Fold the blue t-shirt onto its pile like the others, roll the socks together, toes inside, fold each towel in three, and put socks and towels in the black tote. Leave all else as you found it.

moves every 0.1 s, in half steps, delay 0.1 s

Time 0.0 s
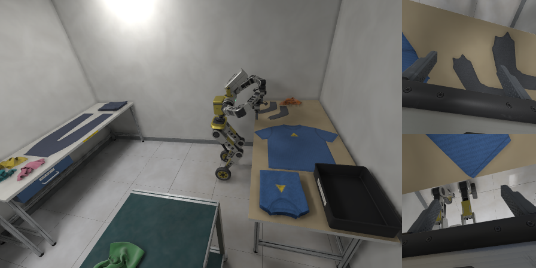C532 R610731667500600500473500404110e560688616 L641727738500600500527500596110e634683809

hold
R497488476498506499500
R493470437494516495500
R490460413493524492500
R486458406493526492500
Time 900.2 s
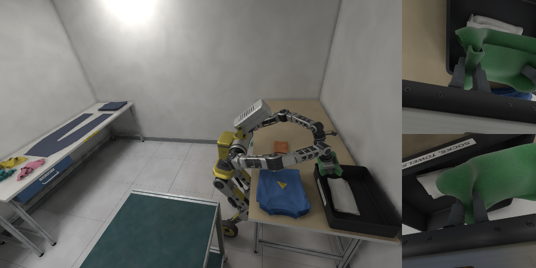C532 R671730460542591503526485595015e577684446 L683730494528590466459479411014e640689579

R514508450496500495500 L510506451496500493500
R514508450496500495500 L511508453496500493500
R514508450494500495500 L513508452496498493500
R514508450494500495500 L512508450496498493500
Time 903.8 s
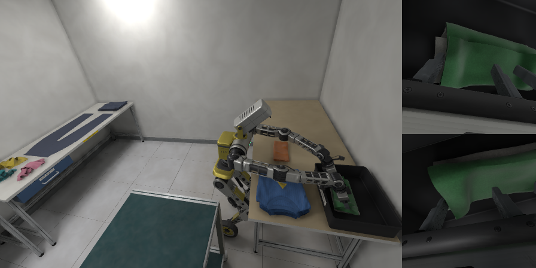C532 R682763431545589498524490596080e587709449 L694762468542582461459479411086e632712550

R496502489 L504500507500498500500
R496500487498498501500 L502500508502496499500
R496500489498498501500 L502500506
R498500494 L501500504
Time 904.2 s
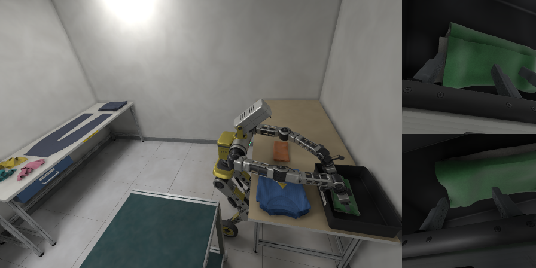C532 R681763428545589497523491597080e587710449 L695762470543583463461480410086e632711551

hold
hold
hold
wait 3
R502500501
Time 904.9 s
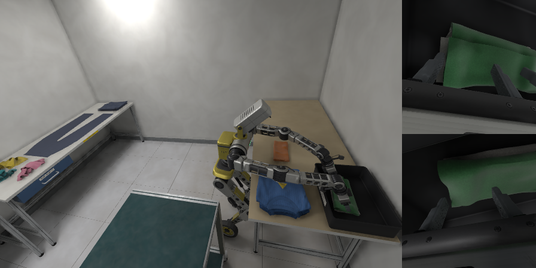C532 R681763427545589497523492597080e587710449 L695762470543583463461480410086e633711551

hold
hold
hold
R498492501 L498492501
R498484501 L497484503
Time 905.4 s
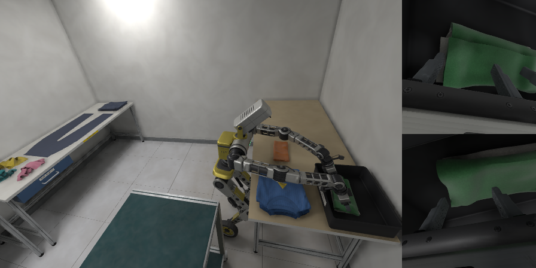C532 R682763428545589497523492597080e588710449 L695762470543583463461480410086e633711551

R498480499 L498478507502498501500
R498480501499500498500 L498482507
R498480501 L497482505
R496476501 L494478506502500501500
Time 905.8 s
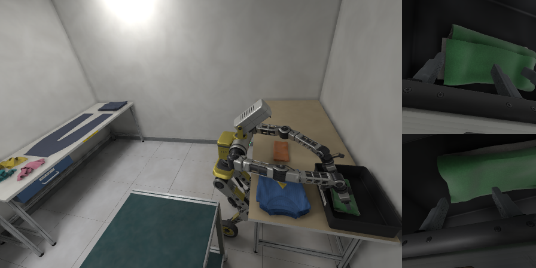C532 R681760428545589497523492597080e587708448 L694758471542583464462480410086e633709552

R488464510501500502500 L485466511504498505500
R477450515501500504500 L476452516504498507500
R471442521504500505500e474448483 L470446520504498507500
R470442524504498505500e474452485 L469446520505498509500
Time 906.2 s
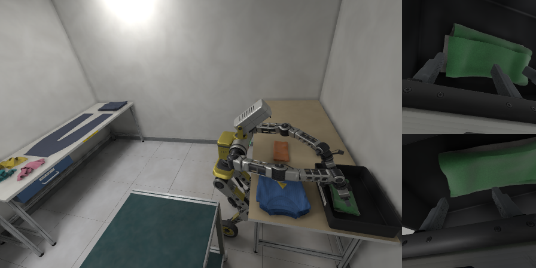C532 R679752430544590497523492597080e583702445 L691751473540585466464481409086e634703555

R472442523504498505500 L468446518505500509500
R472446519504500505500 L472450517507500508500
R483466514 L483470512
L493490504
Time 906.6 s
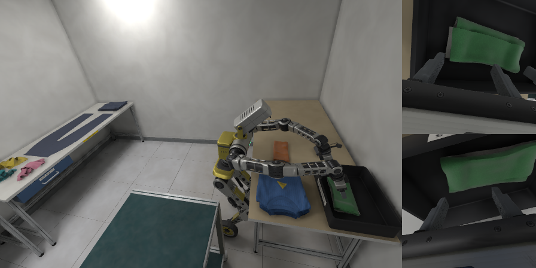C532 R672740434541591499523490597080e578693442 L684739477536588470465483408086e635695559

R500502500501498502500
hold
hold
R488498535501502504492 L490500535501500504486e515480541
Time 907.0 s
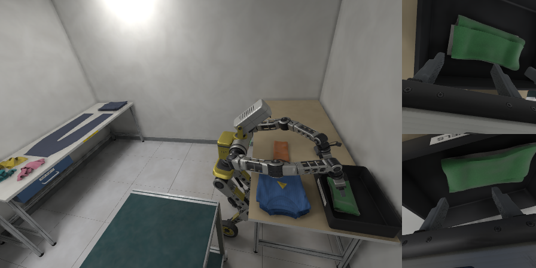C532 R671738435540592500523490597080e578692442 L684738478535589471466483408086e635694560

R477496570502502506500 L480498571502500508500
R469494585502500506500 L476494591503500510500
R471496582504500507500 L473496590505502509500
R470498580505502509500 L474496585505502509500
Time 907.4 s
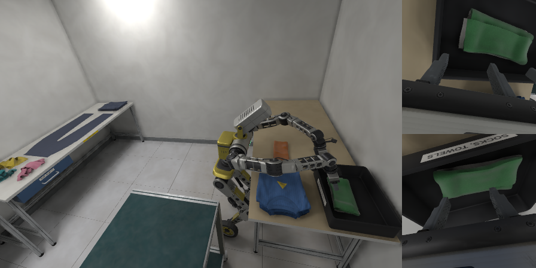C532 R667738447537593500524490597072e575688441 L680738490531591472466483407072e639690573

R471496584505502509500 L474496587505502509500
R472500586504500507500 L475500589505500509500
R474506585504500505500 L476508591505500509500
R476508587502500508500e510478524 L478510592505502509500
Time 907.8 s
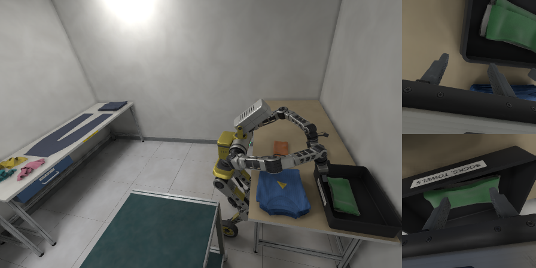C532 R661737464532595503525488596072e574684443 L674737508526593474466483407072e641687592

R476508587502502508500 L479510590505502509500
R476508587502502508500 L479508590505500509500
R476510585504500507500 L478508591505500509500
R476508587502500508500 L478510591504502507500
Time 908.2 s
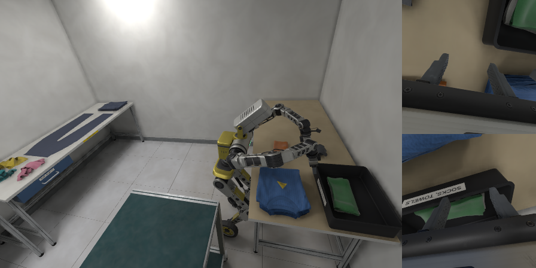C532 R656739483527596504527488596072e576680448 L670739528520595477467484407072e640689610

R476510587502500506500 L479512590504502507500
R476518585502500506500 L479518588504500507500e472514571
R475528583502502508500 L478528586504500507500
R475532583504502507500 L478532584504500507500
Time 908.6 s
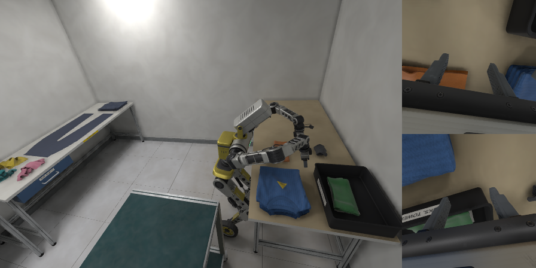C532 R650742502523597505528488595072e581678456 L665742547515597479467485407072e634692627

R475532583504500505500 L478534584504500507500
R475532583502500506500 L478532584506502506500
R475532583502500506500 L478532584506502506500
R475532583502500506500e523502554 L478534586504500505500
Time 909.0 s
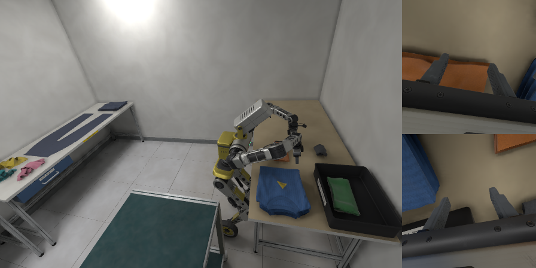C532 R645749519518598507529488595072e586678465 L660749565510598482467486407072e626699642

R475532583502502506500 L476534587504500505500
R475530583504502505500 L476532587506500506500
R476530578504500507500 L478532580504500507500
R480528563502500506500 L481528562504500505500
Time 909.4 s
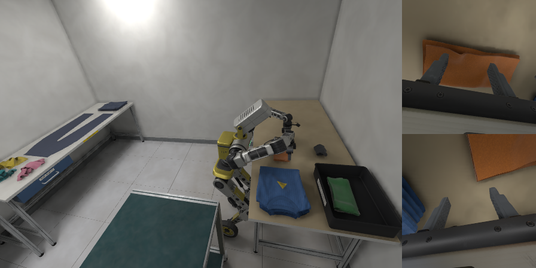C532 R639756537514599508531488594072e591680477 L654756584506599485467487406072e615708654

R485526546501500504500 L485526546
R488526535 L486524536503500503500
R489526533502500501500 L485524534
R488524535501500504500 L486524536501500504500
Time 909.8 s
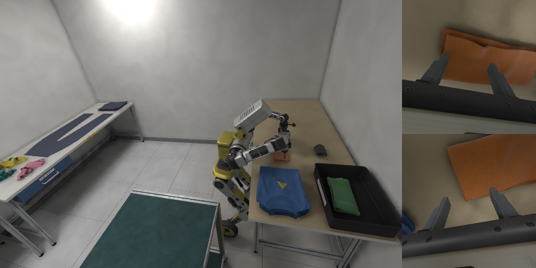C532 R635762549511599509531488594072e594683485 L651762595503599486468488406072e606714660

R489522533 L487524533
R492514521501500502500 L494516521501500502500
L498504507
hold
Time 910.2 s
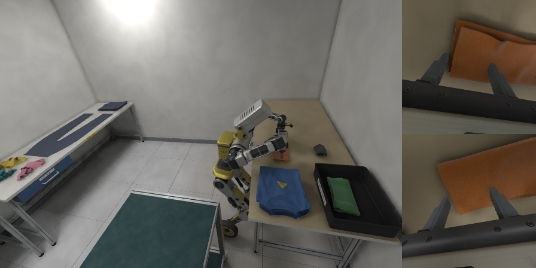C532 R633766555509599510531488594072e596686490 L648766602501599487468488406072e600717663

hold
L500500500
hold
R502504499 L500504500
R501512498 L500512500
